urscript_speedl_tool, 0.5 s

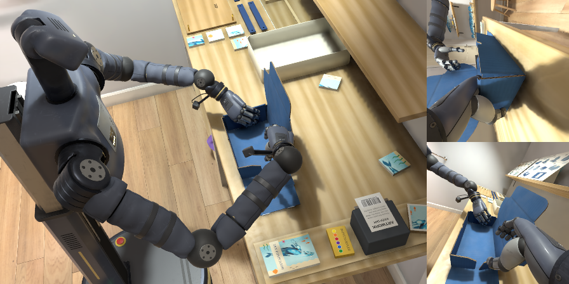R 24 1097 921, -23 91 35, 14 -32 94, 55, tips 15 12 125, 21 82 125, 4 82 125, -12 82 121, -27 84 109. L -18 1213 1155, 73 67 15, -21 2 98, 15, tips 15 -28 125, 21 -60 125, 4 -57 126, -13 -55 122, -27 -55 109. Base. Camera 2030, -10 75 66, 99 13 0

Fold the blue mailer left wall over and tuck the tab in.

speedl(in_tool([0.003, 0.060, 0.023, 0.43, -0.36, -0.42]), a=5) # right
rq_move(109) # right
set_thumb([0.000, 0.000, 0.000]) # right
set_index([0.000, 0.000, 0.000]) # right
set_middle([0.000, 0.000, 0.000]) # right
set_ring([0.000, 0.000, 0.000]) # right
set_little([0.000, 0.000, 0.000]) # right
speedl(in_tool([0.000, 0.000, 0.000, 0.00, 0.00, 0.00]), a=5) # left
rq_move(226) # left
set_thumb([0.000, 0.000, 0.000]) # left
set_index([0.000, 0.000, 0.000]) # left
set_middle([0.000, 0.000, 0.000]) # left
set_ring([0.000, 0.000, 0.000]) # left
set_little([0.000, 0.000, 0.000]) # left
set_base([0.000, 0.000, 0.000])
